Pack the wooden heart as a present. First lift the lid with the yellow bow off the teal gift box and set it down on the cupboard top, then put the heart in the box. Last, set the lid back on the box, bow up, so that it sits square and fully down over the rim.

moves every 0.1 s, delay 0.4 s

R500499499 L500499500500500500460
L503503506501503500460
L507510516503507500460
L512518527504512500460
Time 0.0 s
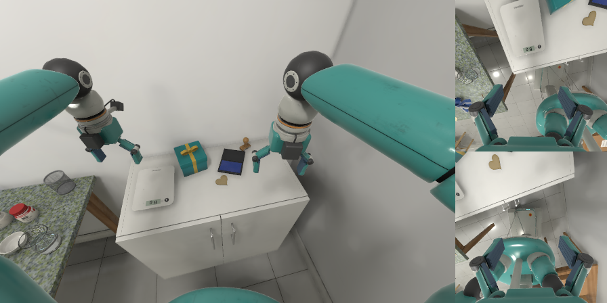C545 R530586321500600500600500495096e561535256 L422593334500600500600500495096e424539262

L515523536505516500460
L517526540506518500469
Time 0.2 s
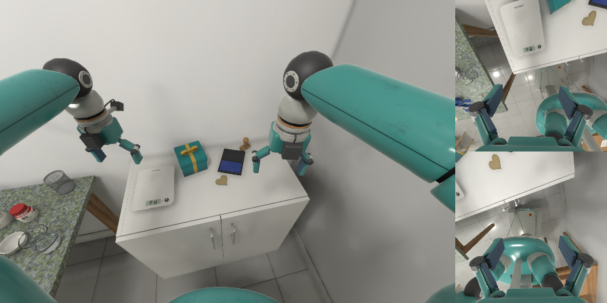C545 R530586321500600500600500495096e561535256 L422593334500600500600500494095e424539262

L517526541507518500500
L517526540507518500500
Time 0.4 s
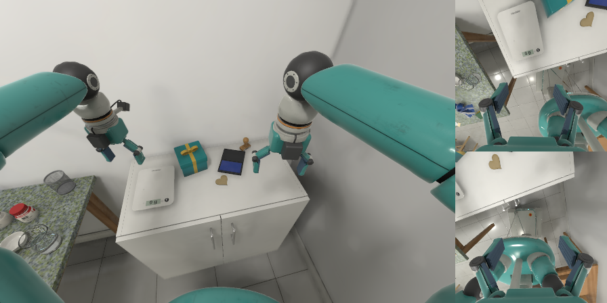C545 R530586321500600500600500495096e561535257 L424596339500600503599500488076e424540265

L517526541507518500500
L517527541507518500500
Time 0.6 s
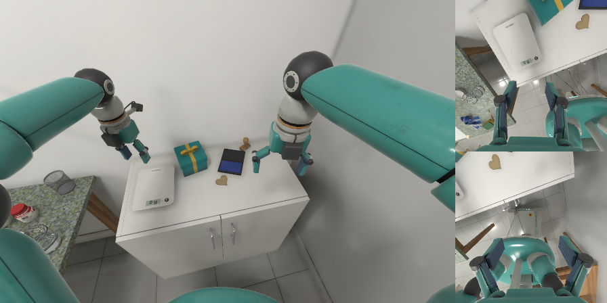C545 R530586320500600500600500495096e561535256 L429603349501600507596501472040e426544273

L517527541507518500500
L517527541507518500500
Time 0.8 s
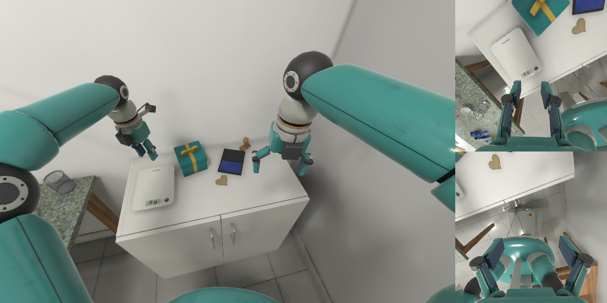C545 R530586320500600500600500495096e561535256 L432609358502599511591503459038e428547280

L517526541507518500500
L517525540507517500500
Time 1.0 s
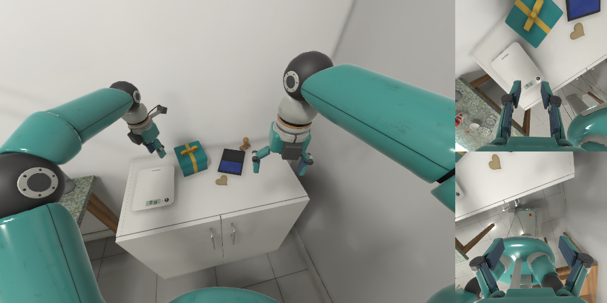C545 R530586320500600500600500495096e561535256 L435614365503599514587505450038e429550283

L516524537507516500500
L512519530506514500500
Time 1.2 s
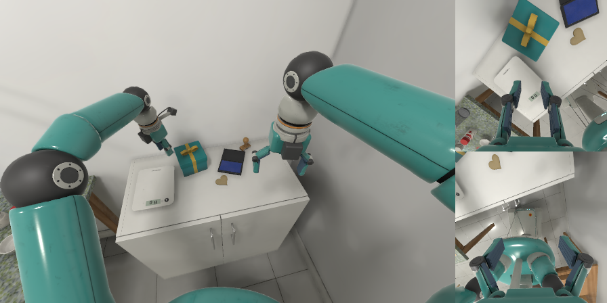C545 R530586320500600500600500495096e561535256 L439620374505598518579507439038e431555290

L508513521504510500500
L504506511503505499500
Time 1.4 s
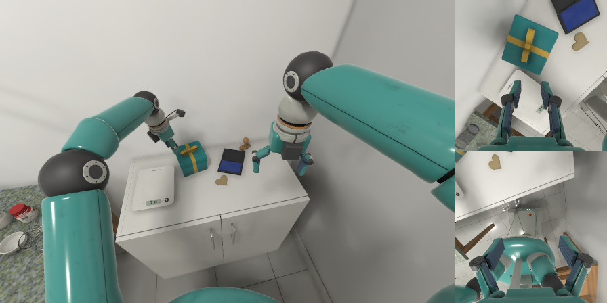C545 R530586320500600500600500495096e561535256 L442626383508597522570510430038e433561297

L502501504
L500498500501500500500
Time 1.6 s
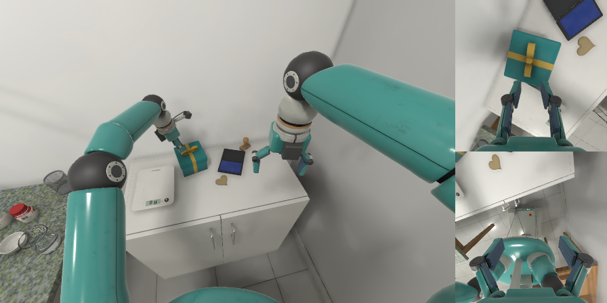C545 R530586320500600500600500495096e561535256 L446632391511596525560514421038e437572305

hold
hold
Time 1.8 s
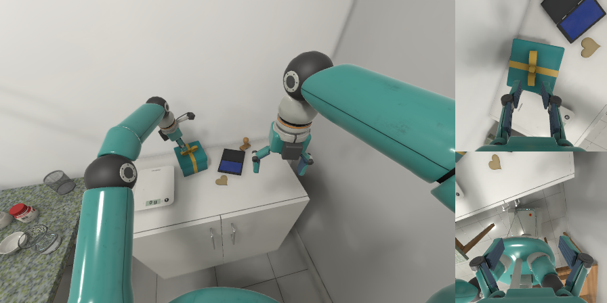C545 R530586320500600500600500495096e561535256 L447634394512596526557515419038e438575306

hold
hold
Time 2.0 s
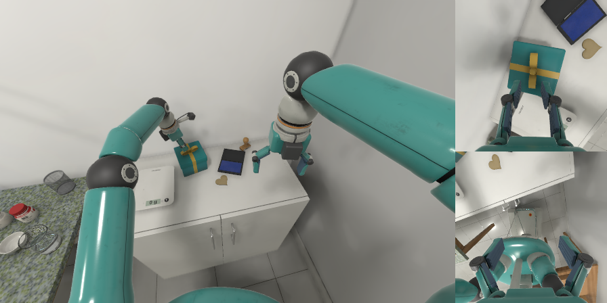C545 R530586321500600500600500495096e561535256 L447634395513595527556515419038e438576307

hold
hold
L500497499
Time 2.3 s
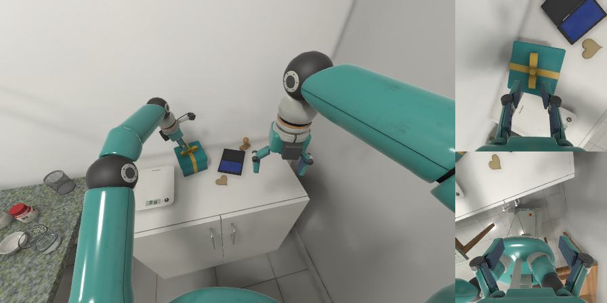C545 R530586321500600500600500495096e561535256 L447634395513595527556516419038e438575307

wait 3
L500506500
L500514501
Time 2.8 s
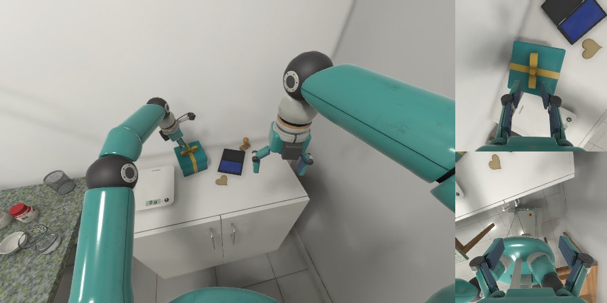C545 R530586320500600500600500495096e561535256 L447634395513595527557516419038e438575307

L500518501
L501516502
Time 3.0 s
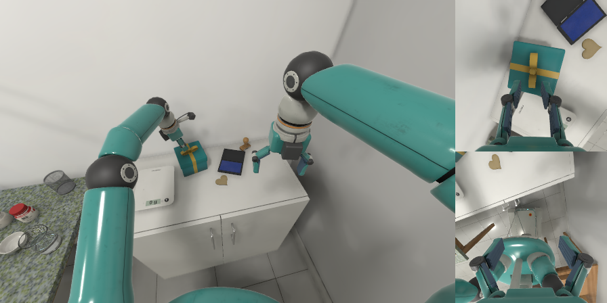C545 R530586321500600500600500495096e561535256 L447633395513595527557516419038e438575307

L501513501
L501508501
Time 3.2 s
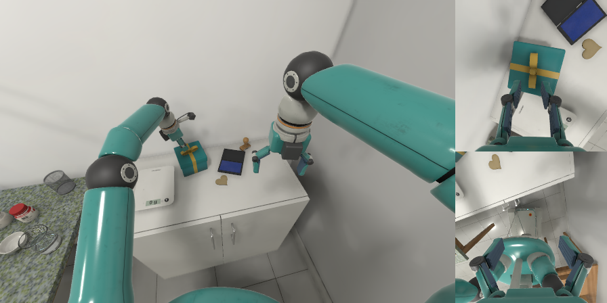C545 R530586321500600500600500495096e561535256 L447634395513595527556516419038e438575307

L500503500
hold
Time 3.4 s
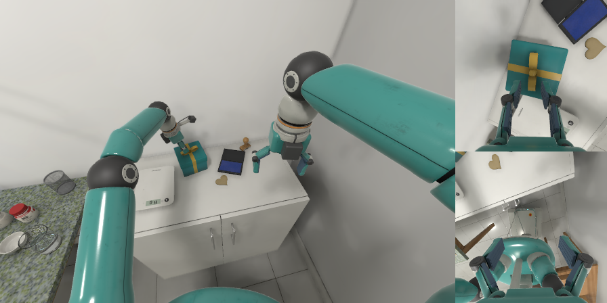C545 R530586320500600500600500495096e561535256 L447639395513595527557516419038e437577307

hold
hold
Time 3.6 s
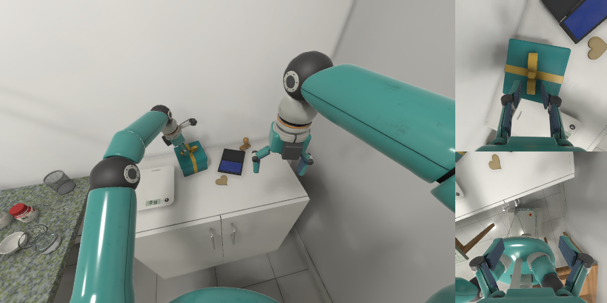C545 R530586320500600500600500495096e561535256 L448642395513595527556516419038e437578308

L500498499500500500471
hold
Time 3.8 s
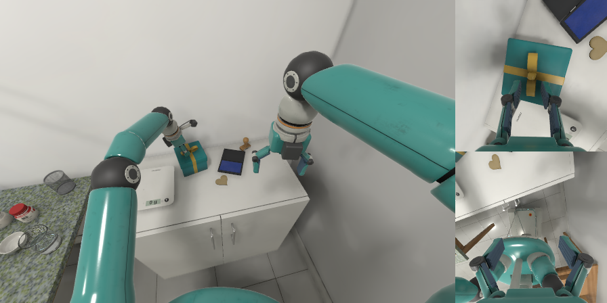C545 R530586320500600500600500495096e561535256 L448643396513595527556516419038e438579308

hold
hold
hold
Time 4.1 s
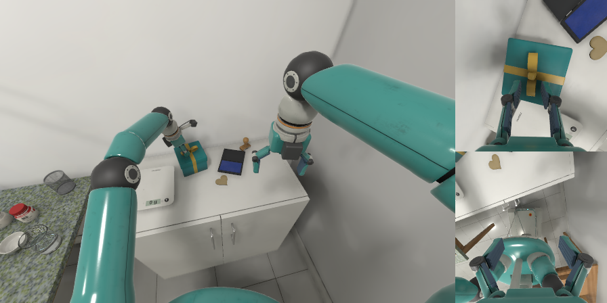C545 R530586320500600500600500495096e561535256 L448643396513595527556516419038e437579308

hold
hold
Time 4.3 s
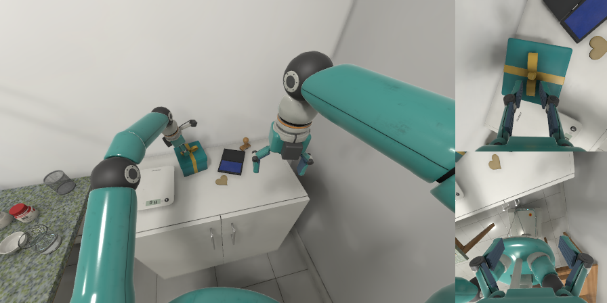C545 R530586320500600500600500495096e561535256 L448643396513595527556516419026e437579308

hold
L500482500
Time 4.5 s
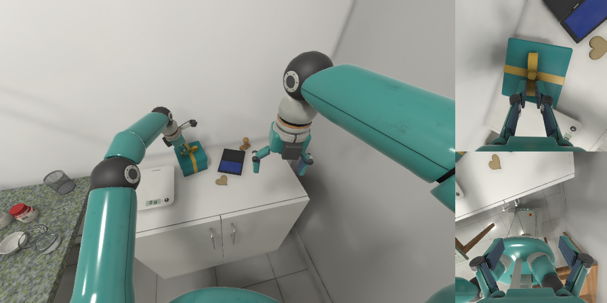C545 R530586321500600500600500495096e561535256 L448643396513595527556516419016e437578308

L500468497
L503469483500502500500
R500498499 L507481467500503500500
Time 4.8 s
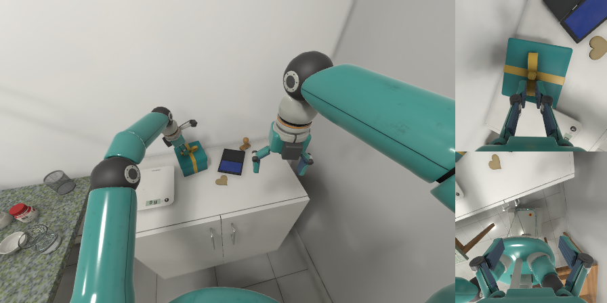C545 R530586320500600500600500495096e561535256 L448643396513595527556516419016e437578308

L509490456500504500500
L510496449500505500500
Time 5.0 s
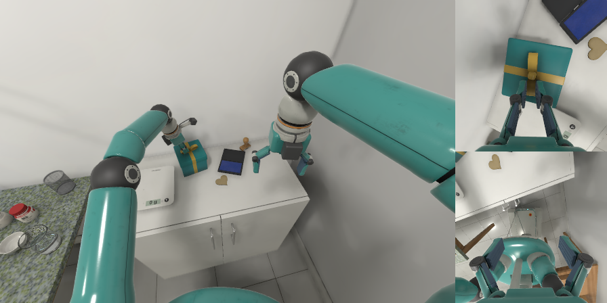C545 R530586320500600500600500495096e561535256 L448638396513595527557516419016e438578308

L510501446499505500500
L510504444499505500500
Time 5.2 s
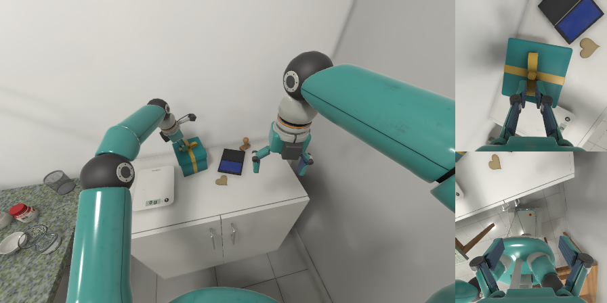C545 R530586320500600500600500495096e561535256 L448633391513595527555516418016e437573305

L510511446499506500500
L510519449499506500500
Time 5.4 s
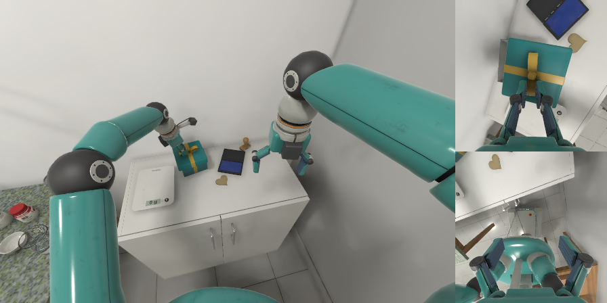C545 R530586321500600500600500495096e561535257 L451632382514595527553516417016e435563298

L509530458499505500500
L507539468499505500500
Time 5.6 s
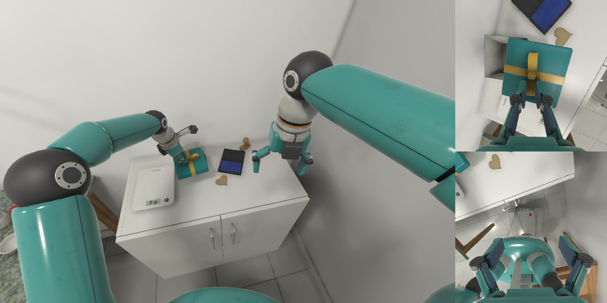C545 R530586321500600500600500495096e561535257 L453632370514595527550517415016e432554290

L504541479499504500500
L501537489499504500500
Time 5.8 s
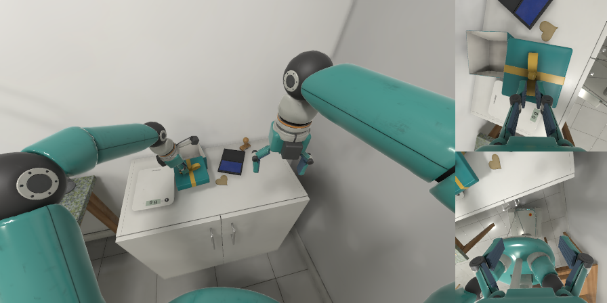C545 R530586321500600500600500495096e561535257 L455635359515595526546517413016e430549283

L500527496
L500518498
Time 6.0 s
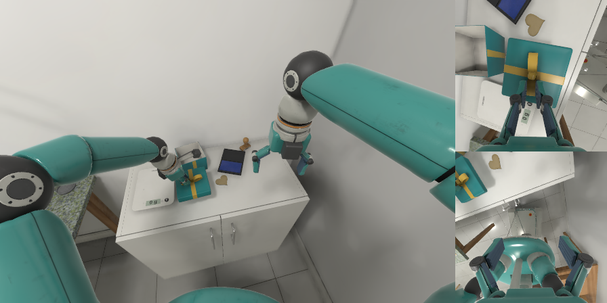C545 R530586321500600500600500495096e561535257 L457643351516595526543517411016e429546279

L500509499
hold
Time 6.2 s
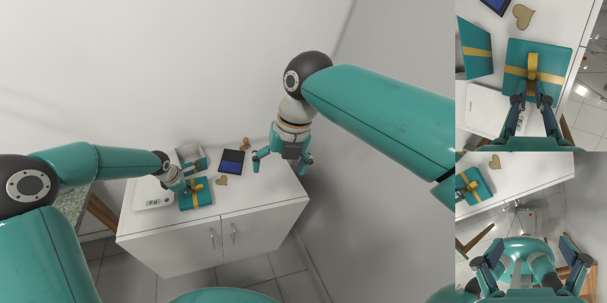C545 R530586321500600500600500495096e561535256 L458652347517595525540516410016e429548281

hold
L500498499500500500540
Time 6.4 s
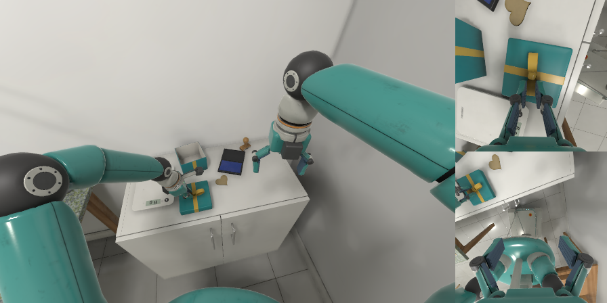C545 R530586321500600500600500495096e561535256 L458657346518596524538516409016e429551284

L500498499500500500540
L500498499500500500540
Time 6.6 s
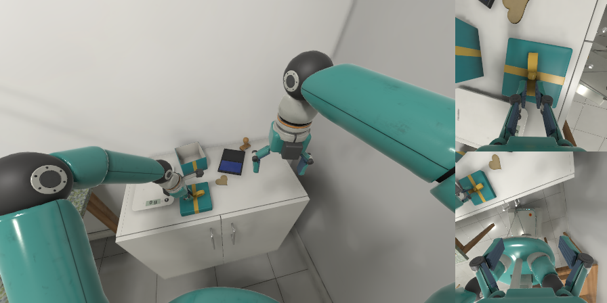C545 R530586321500600500600500495096e561535256 L458659346518595524539516409016e429552286

L500497500501500500540
L501495500500500500540
L502488501500497500530
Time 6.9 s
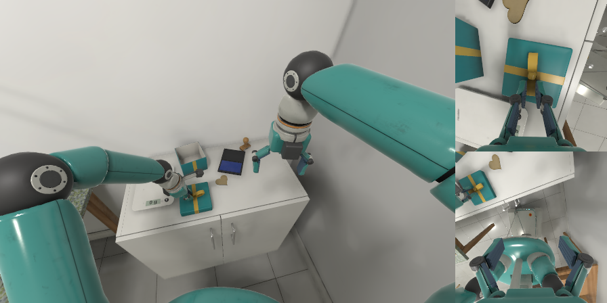C545 R530586321500600500600500495096e561535256 L458659346518596524539516409016e429552286

L504481503500494499500
L510483508500489498500
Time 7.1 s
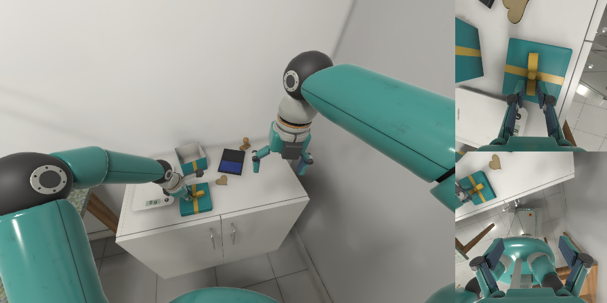C545 R530586321500600500600500495096e561535256 L458659346518595524539516409030e429552286

L516490512499484498500
L519497516498482498500
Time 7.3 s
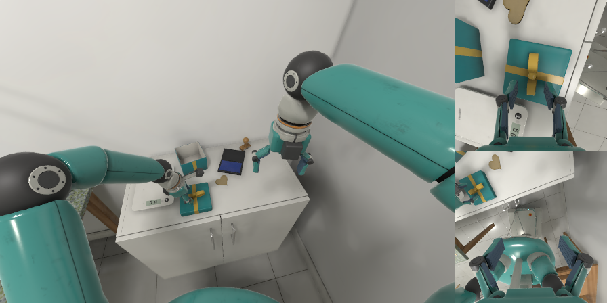C545 R530586321500600500600500495096e561535256 L458658346517596524539516409057e429551285

L520500516499482497500
L520502516499482497500
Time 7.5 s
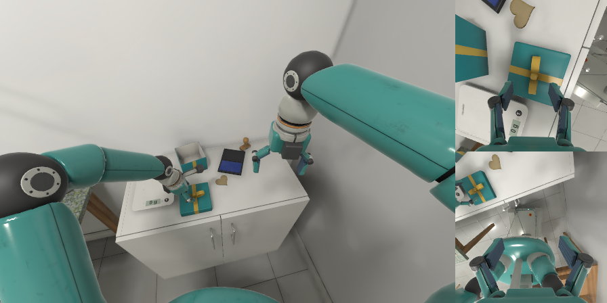C545 R530586321500600500600500495096e561535257 L459653347517595525544516412066e429550284

L519502515499481497500
L519503516499481497500
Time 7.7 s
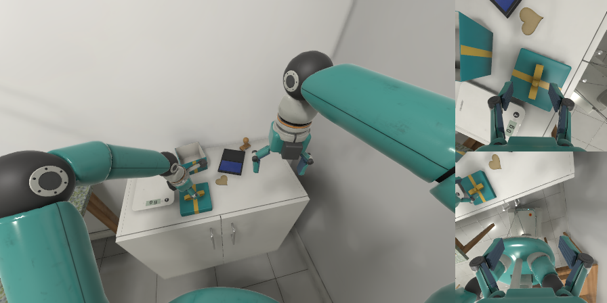C545 R530586321500600500600500495096e561535257 L463652351515595526556514418066e432550284

L519503516499482497500
L519504515499482498500
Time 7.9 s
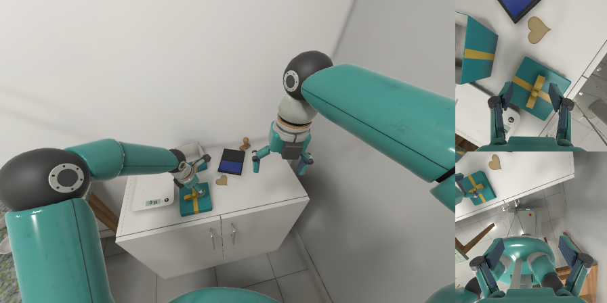C545 R530586321500600500600500495096e561535256 L467653354513595527566512426066e435551287

L519504515500481498500
L519504515500481497500
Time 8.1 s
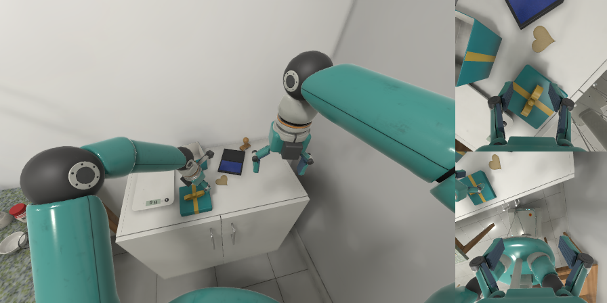C545 R530586321500600500600500495096e561535256 L471654358511595528576510436066e438553290

L520504515499482497500
L519505515499482497500
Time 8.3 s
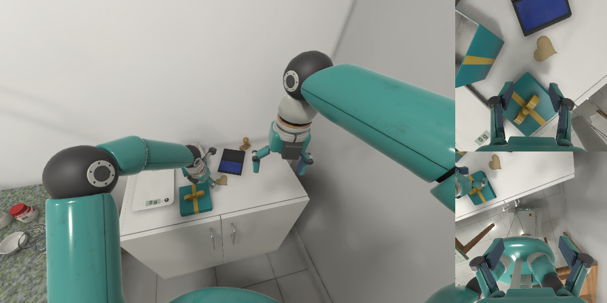C545 R530586321500600500600500495096e561535256 L476655361510595528584507447066e442555293

L519505515499482497500
L516504513500484497500
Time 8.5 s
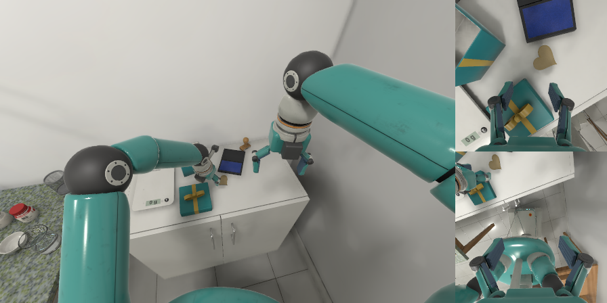C545 R530586321500600500600500495096e561535256 L480656365507595529591506460066e446558296

L513503510500487498500
L507501505500493499500
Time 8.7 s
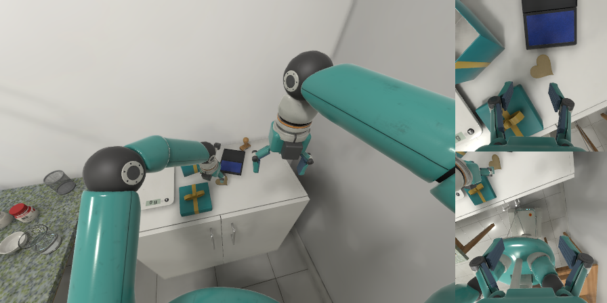C545 R530586321500600500600500495096e561535256 L484657368505596529596504472066e450561299

hold
L500498500
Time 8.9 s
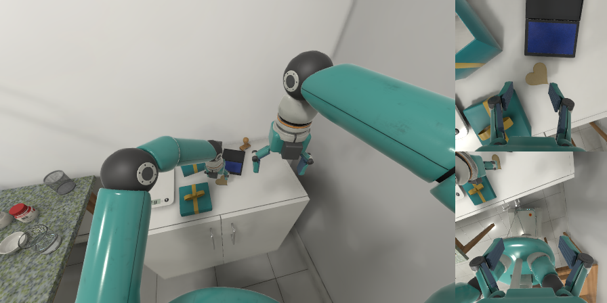C545 R530586321500600500600500495096e561535256 L488658372503596529599501485066e454564301

hold
hold
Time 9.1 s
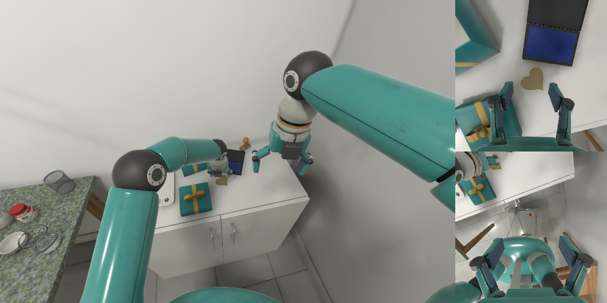C545 R530586321500600500600500495096e561535256 L490659374502596529600500494066e457567303

hold
hold
L500510500
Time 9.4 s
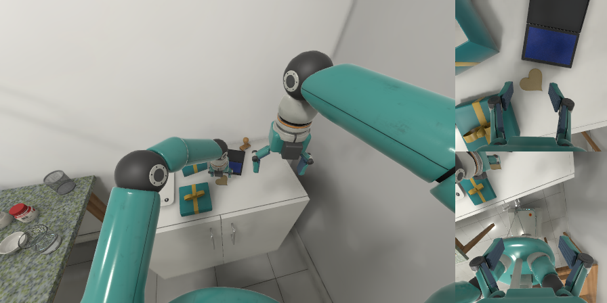C545 R530586321500600500600500495096e561535256 L490659374502596529600500494066e458567303

L500520500
L500523500
L500518499
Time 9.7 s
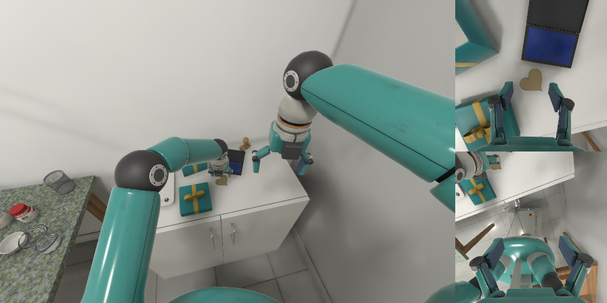C545 R530586321500600500600500495096e561535256 L490659374502596529600500494066e458567303

L501511499
L500506499
